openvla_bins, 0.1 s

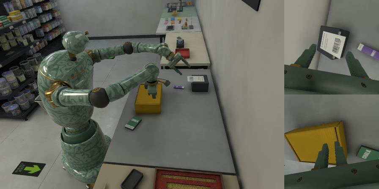R 71 4 1142, 13 59 80, -9 81 -58, 16. L 300 -175 1356, 74 66 10, -60 59 54, 72. Base. Camera 805, -9 -82 -57

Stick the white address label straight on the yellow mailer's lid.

128 128 128 128 128 128 37 135 134 132 128 128 128 167 128 128 128
